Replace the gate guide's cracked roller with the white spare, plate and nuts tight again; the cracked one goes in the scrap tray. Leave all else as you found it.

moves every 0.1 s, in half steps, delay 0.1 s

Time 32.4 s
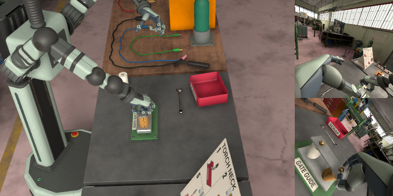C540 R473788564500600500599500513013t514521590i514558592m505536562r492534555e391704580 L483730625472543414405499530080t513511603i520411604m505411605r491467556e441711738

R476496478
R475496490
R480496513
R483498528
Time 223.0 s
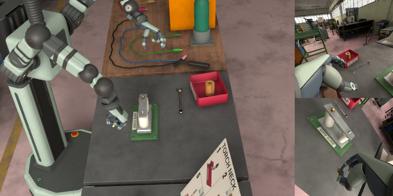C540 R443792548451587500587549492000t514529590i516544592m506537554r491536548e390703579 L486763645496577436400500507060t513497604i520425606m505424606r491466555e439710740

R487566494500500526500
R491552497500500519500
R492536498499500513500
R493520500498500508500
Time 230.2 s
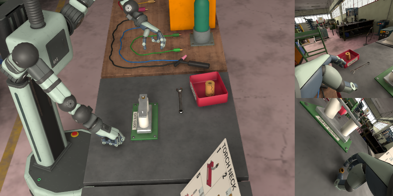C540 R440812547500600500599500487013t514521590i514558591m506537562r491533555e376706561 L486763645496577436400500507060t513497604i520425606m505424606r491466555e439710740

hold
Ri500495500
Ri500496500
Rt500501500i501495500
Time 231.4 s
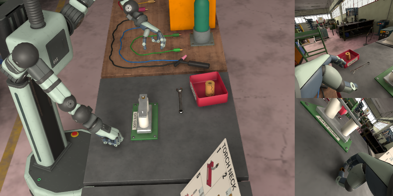C540 R440812547500600500599500487003t515527590i515549591m506537559r491534553e376706561 L486763645496577436400500507060t513497604i520425606m505424606r491466555e439710740

Rr500500498
R498496501t501506498i501494497m500500497r500500498
R498492501r500500498
R497484499
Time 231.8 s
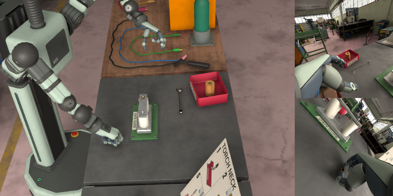C540 R440811547500600500599500487003t515527590i515549591m506537556r491534550e376706561 L486763645496577436400500507060t513497604i520425606m505424606r491466555e439710740

R497474499m500500498r500501498
R497454502500496500500
R497430502500492500500
R499408503500490500500m500501498r500501498
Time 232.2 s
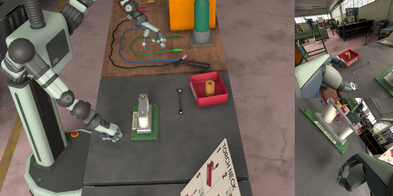C540 R440802547500600500599500490003t515527590i515549591m506537554r491535548e371700564 L486763645496577436400500507060t513497604i520425606m505424606r491466555e439710740

R502396503498488501500
R520406513498488501500
R549428527500486500500
R575458541500486500500
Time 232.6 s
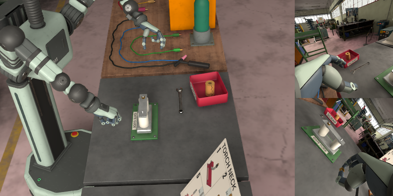C540 R445783550500600500600500499003t515527590i515549591m506538552r491535547e367693571 L485763645496577436400500507060t513497604i520425606m505424606r491466555e439710740

R590482549500486500500
R595496553500488500500
R596500554502488499500
R577506545502490499500
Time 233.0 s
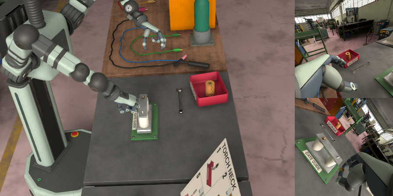C540 R466781560500600500600500509003t515527590i515549591m506538552r491535547e381698575 L486763645496577436400500507060t513497604i520425606m505424606r491466555e439710740

R548518529
R522522515499498498500
R505516504
R499508498
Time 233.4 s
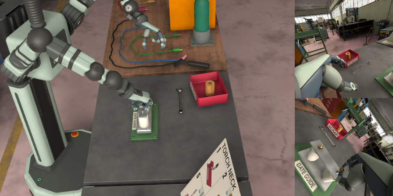C540 R473785565500600500599500512003t515527590i515549591m506538552r491535547e387702577 L486763645496577436400500507060t513497604i520425606m505424606r491466555e439710740

hold
R497500499
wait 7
R496502498
R496504498
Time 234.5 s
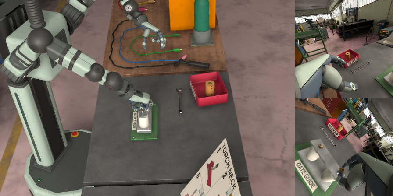C540 R473785564500600500599500512003t515527590i515549591m506538552r491535547e388702576 L486763645496577436400500507060t513497604i520425606m505424606r491466555e439710740

hold
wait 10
R497500499
R497502499
R497504499
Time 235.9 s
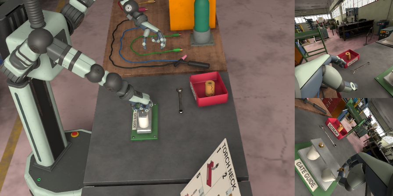C540 R473786564500600500599500512003t515527590i515549591m506538552r491535547e388703576 L486763645496577436400500507060t513497604i520425606m505424606r491466555e439710740

hold
R498502501
hold
R498502501
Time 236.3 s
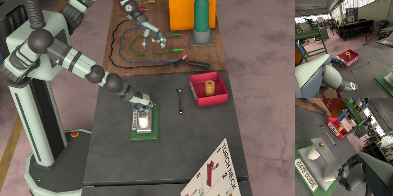C540 R473787564500600500599500512003t515527590i515549591m506538552r491535547e388703576 L486763645496577436400500507060t513497604i520425606m505424606r491466555e439710740

R497498499
hold
hold
hold
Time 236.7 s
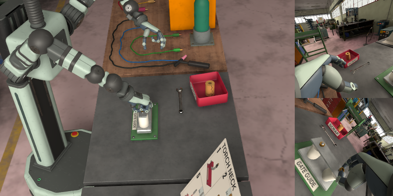C540 R473787564500600500599500512003t515527590i515549591m506538552r491535547e388703576 L486763645496577436400500507060t513497604i520425606m505424606r491466555e439710740

hold
Rt500505498i501493496r500501500
Rt500503499i501496498
Rt500501500i500499500r500499500
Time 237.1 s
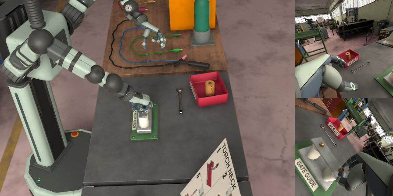C540 R473787564500600500599500512003t515527590i515549591m506538552r491536547e388703576 L486763645496577436400500507060t513497604i520425606m505424606r491466555e439710740

Rt500499500i500501500r500499500
R498498501
Rt500499500i500501500
Rt500499500i500501500
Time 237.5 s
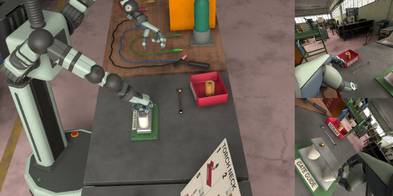C540 R473787564500600500599500512005t515526590i515550592m506538552r491535547e388703576 L486763645496577436400500507060t513497604i520425606m505424606r491466555e439710740

Rt500495500i500504500
Rt499492500i499508500m500499504r500499503
Rt499494500i499507500m500499505r500499504
Rt499499500m499500506r500499505
